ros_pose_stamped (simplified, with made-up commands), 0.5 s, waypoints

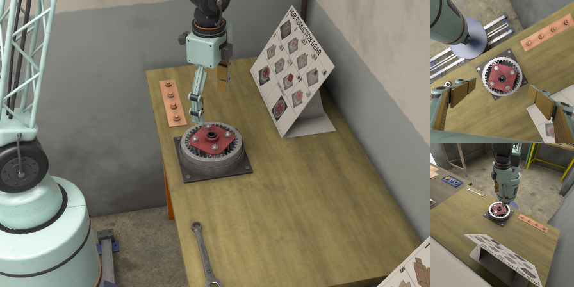R 204 -525 998, 0 0 -100, 80 -60 0, 150. Camera -1043 -289 1938, 74 -15 -65, -21 -98 -1
pose: {position: {x: 0.2043, y: -0.5255, z: 0.9983}, orientation: {x: 0.894, y: 0.447, z: 0.000, w: 0.000}}
gripper: {position: 0.1497}

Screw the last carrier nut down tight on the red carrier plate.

finished: true
